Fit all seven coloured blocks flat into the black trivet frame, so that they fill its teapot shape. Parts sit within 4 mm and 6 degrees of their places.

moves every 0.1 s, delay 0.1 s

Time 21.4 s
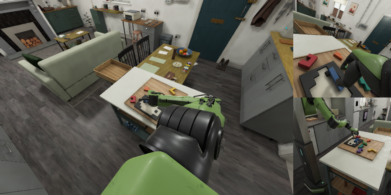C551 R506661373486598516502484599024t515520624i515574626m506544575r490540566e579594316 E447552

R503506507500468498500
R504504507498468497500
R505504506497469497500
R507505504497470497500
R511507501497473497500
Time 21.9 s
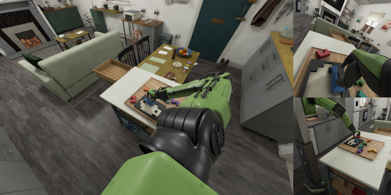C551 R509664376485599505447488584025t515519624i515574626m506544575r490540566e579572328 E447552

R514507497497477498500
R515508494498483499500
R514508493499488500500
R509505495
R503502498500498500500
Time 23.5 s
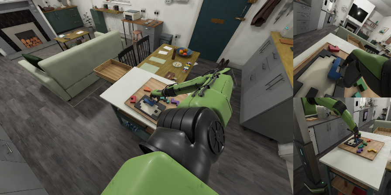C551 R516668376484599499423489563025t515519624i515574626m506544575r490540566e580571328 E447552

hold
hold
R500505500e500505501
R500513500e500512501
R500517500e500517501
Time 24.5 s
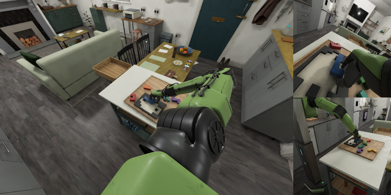C551 R516668376484599498423489563025t515519624i515574626m506544575r490540566e580571328 E447552

hold
Rt500502500i500498500
Rt500511500i500489500
R500500500t500512500i500487500
Rt500512500i501487500
Rt500504500
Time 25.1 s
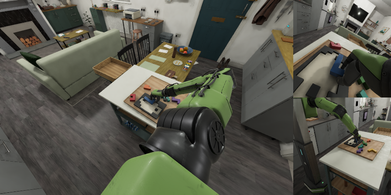C551 R517668376484599498423488563010t515529624i515564626m506544575r490540566e580571328 E447552

Rt500502499i500495498r500500499
Rt501507497i501491496m500500497r500500498
Rt501513496i502486495r500500497
Rt501514496m500500497r500500497
Rm500500497r500500497
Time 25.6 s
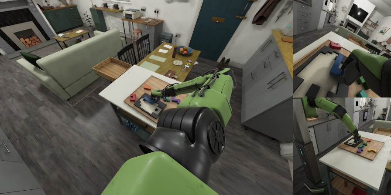C551 R517668376484599498423488563009t515529624i515562625m507544572r490541564e580571328 E447552

Rm500500497r500500497
Rm500500497r500500497
Rm500500497r500500497
hold
R500496500t502514496m500500497r500501497e500496500
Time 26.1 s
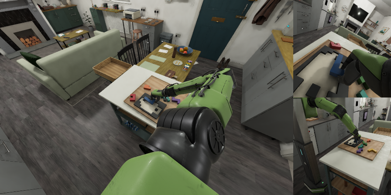C551 R517668376484599498423488563009t515529624i515562625m507544568r490541559e580571328 E447552

R500490500e500489500
R500483500m500500497r500501498e500483500
R500482499e500482500
R500487499m500501497r500501499e500487500
R500495499
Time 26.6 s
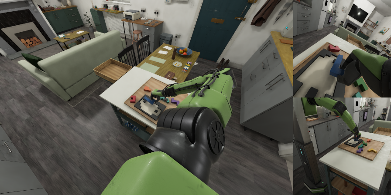C551 R517668376484599498423489563009t515529624i515562625m507545564r490542557e580571329 E447552

hold
hold
hold
hold
R499495497495499502500
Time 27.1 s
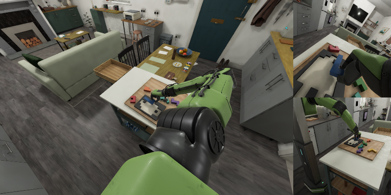C551 R517668376484599498423489563009t515529624i515562625m507545562r490543556e580571328 E447552

R498490494489498505500
R498487491484497507500
R499485489481496508500
R500486489483497507500
R500489491487498505500
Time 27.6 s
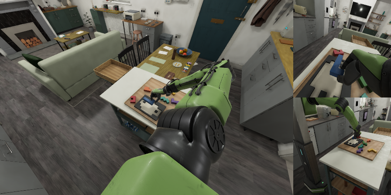C551 R516662370473592471421497561009t515529624i515562625m507545562r490543556e576564333 E447552

R500493495
R500497498498499501500
hold
hold
hold
R500502500
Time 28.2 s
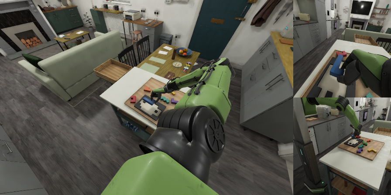C551 R516660368472589465420498560009t515529624i515562625m507545562r490543556e575563334 E447552

R500508500e500508500
R500517500e500516500
R500524500e501522499
R500526501e501524499
R499523501e500522500
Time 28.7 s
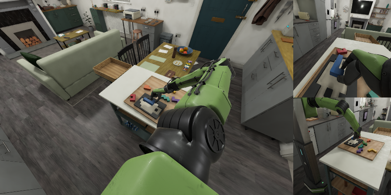C551 R516661368472589465420498560009t515529624i515562625m507545562r490543556e576564334 E447552

R499517500e499517501
R499508500
hold
hold
hold
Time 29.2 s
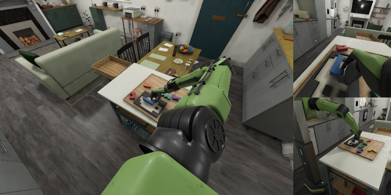C551 R516660369472589465420498560009t515529624i515562625m507545562r490543556e575563334 E447552

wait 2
R500501500501500499500
R500502500502499497500
R499503499502499497500
R499504499502500498500
R499504499503500499500
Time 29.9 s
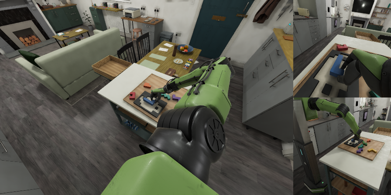C551 R516661368475591467420499560009t515529624i515562625m507545562r490543556e575563334 E447552

R500503499503500499500
R500501499
hold
hold
hold
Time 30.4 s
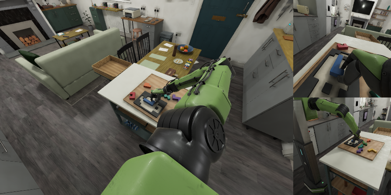C551 R516663368476592470420499560009t515529624i515562625m507545562r490543556e575563334 E447552

R500501500
R500502500
R499503500
R499503500
R500503500
R500502500
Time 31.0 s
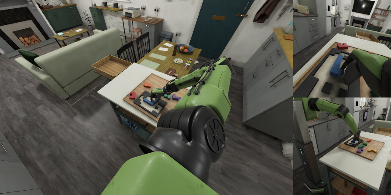C551 R516662368476592470420499560009t515529624i515562625m507545562r490543556e575563334 E447552

hold
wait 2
Rt500508498i501491498
Rt500502500i500498500
Rt500499500i500501500
Rt500498500i500502500
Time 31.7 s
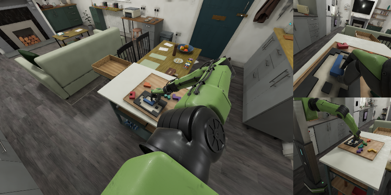C551 R516662368476592470420499560011t515528624i515563626m507545562r490543556e575563334 E447552

Rt500497500i500503500
R500500500499500500500t500495500i500507500m500500501r500500501
R500490501493499503500t500495500m500499505r500499505
R500480502488498505500t500497500m500499506
R500484502490498504500m499500506r500499505
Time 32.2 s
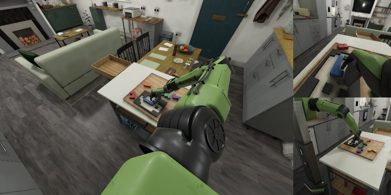C551 R516658369473588461419501558019t515523624i515570626m507544566r490542560e574561336 E447552

R500494500m499500506r500499505
Rm500500502r500499505
Rm500500502
R500499499m500500502
R500495499e501495499
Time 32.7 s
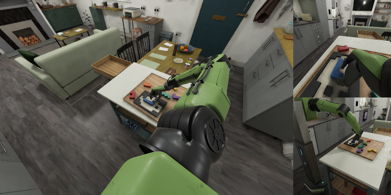C551 R516656369472586458418502558020t515523624i515571626m506544571r490540566e573561336 E447552

R500488499m500500502e501488499
R500485499m500500502e501485500
R500488499e500488500
hold
hold
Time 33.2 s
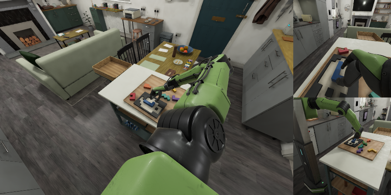C551 R516656368472586458418502558020t515523624i515571626m506544574r490540566e573561336 E447552

hold
hold
hold
R494501508502507500500t500495500i500505499
R489504516504515499500t500487500i500513499
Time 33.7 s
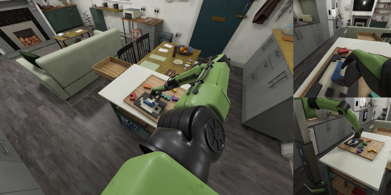C551 R515657370470587460421501561021t515522624i515572626m506544574r490540566e574561336 E447552

R485505523506522499500t501479500i500521499
R483505527507527499500t501478500i500522500
R484503528508531499500t500484500
R486500527509533499500
R490498523509534500500
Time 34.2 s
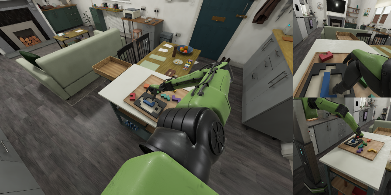C551 R506658385459591489460493591060t515496624i515598625m506544574r490540566e577569331 E447552

R495497520509534500500
R500497516508534500500
R503497514507534499500
R504499513504535498500
R504500513501535497500
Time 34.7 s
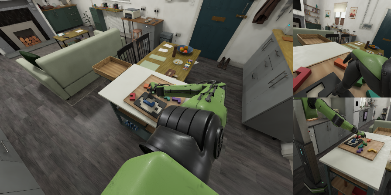C551 R507657395465590526521481596060t515496624i515598625m506544574r490540566e576590322 E447552

R505500513497536496500
R507500513493535496500
R509500512490534496500
R511500510488534496500
R511500508486533496500
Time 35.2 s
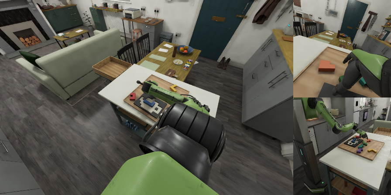C551 R511658401490596527574489566060t515496624i515598625m506544574r490540566e552611321 E447552

R512500506485533497500
R513500503484532497500
R514501501484531498500
R513503498486529499500
R512504495488525499500
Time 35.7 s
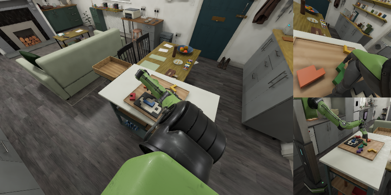C551 R517659401502600500599498515060t515496624i515598625m506544574r490540566e527607333 E447552

R510504493491519499500
R508504493493513499500
R505503496
R502501498499502500500
hold
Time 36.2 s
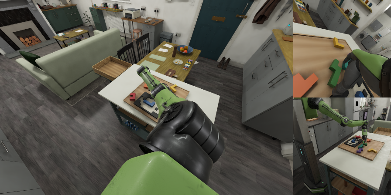C551 R520661399502599489600498495060t515496624i515598625m506544574r490540566e520601337 E447552

hold
R500500500
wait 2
R500507500
R500513501501500501500
R500516501501500502500
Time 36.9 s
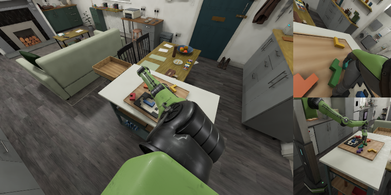C551 R520664399501599489600498495060t515496624i515598625m506544574r490540566e520602337 E447552

R500515500
R500510500500499501500
hold
hold
hold
Rt500508500i500491500
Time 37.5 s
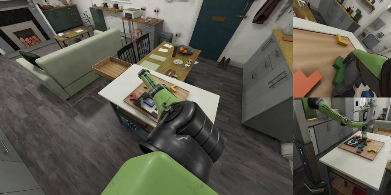C551 R520668399499599489600500496060t515496624i515598625m506544574r490540566e518602337 E447552

Rt500512500i500487500
Rt500511500i500488500
Rt500509500i500495500
Rt500501500
Rt500506500i500492500m500499498r500500499
Rt501511500i501486500m500500497r500500497
Rt501513500i501485500
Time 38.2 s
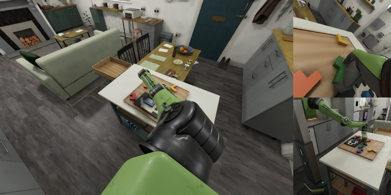C551 R520668399499599489600500495045t515505624i515586625m506544573r490540566e518602337 E447552

Rt501515499i501485499m500500497r500500497
Rm500500497r500500497
Rm500500497
Rt500515500m500500497r500500497
hold
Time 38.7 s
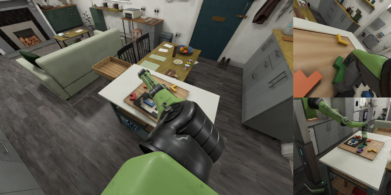C551 R520668399499599489600500495044t515506624i515585625m506544568r490541560e518602337 E447552

R500493500499501500500m500500497r500501497
R500480500497503499500
R499475501498498498500m500500497r500501498
R496480500500487498500
R495488496502477498500m500501498r500501498
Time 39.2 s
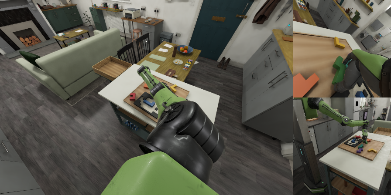C551 R520660399502599487600498502044t515505625i515585625m506544564r490542557e522602336 E447552

R494492493505470497500
R493494489506466497500
R492494487506464497500
R491495485506465497500
R491497484506465498500
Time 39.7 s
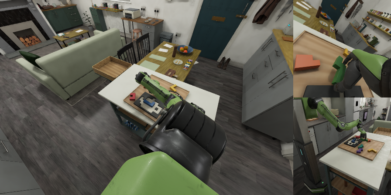C551 R517657394511599502580490559044t515505625i515585625m506545563r490542556e544612325 E447552

R491498482506465498500
R492499480506465498500
R491499478505465498500
R491499477503464497500
R490499477502464497500
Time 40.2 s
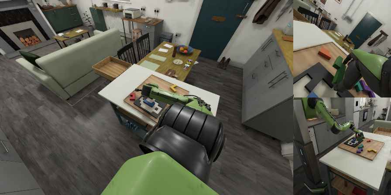C551 R513655384509598519526479594044t515505625i515585625m506545563r490542556e568604318 E447552

R490499477501465497500
R489500477499465496500
R488501477497465495500
R488502478495465495500
R488504478493465494500
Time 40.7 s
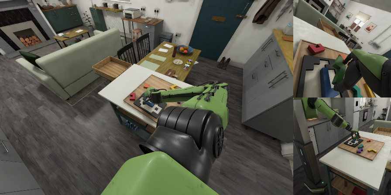C551 R507655372503598521461482590044t515505625i515585625m506545563r490542556e579577326 E447552

R489506479492468493500
R492508482491472493500
R495508486492477495500
R498508489494483496500
R500505493496489497500
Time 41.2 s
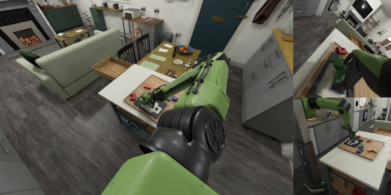C551 R504660362507599510422499562044t515505625i515585625m506545563r490542556e571558338 E447552

hold
R499500500499499500500
hold
hold
hold
R500500501500501501500
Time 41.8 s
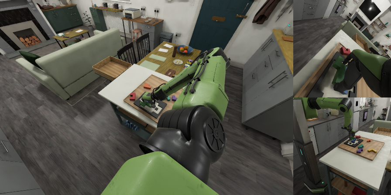C551 R503660361508599508419501559044t515505625i515585625m506545563r490542556e568556340 E447552

R500501501500501503500
R500502501500501504500
hold
hold
hold
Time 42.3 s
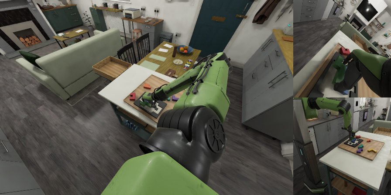C551 R503661362504600508420498560044t515505625i515585625m506545563r490542556e572560337 E447552

hold
hold
hold
hold
R500501500
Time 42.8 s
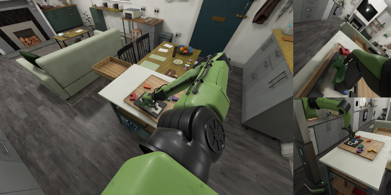C551 R503661362504600508420498560044t515505625i515585625m506545563r490542556e572560337 E447552

R500502500
R500503500
R499503500
R499504500
R500504499
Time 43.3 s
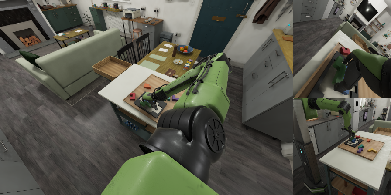C551 R503661362504600508420498560044t515505625i515585625m506545563r490542556e572560337 E447552

R500504499e500504500
R500504500e499504501
R499505500e499504501
R500505500e499505501
R500505500e500504500
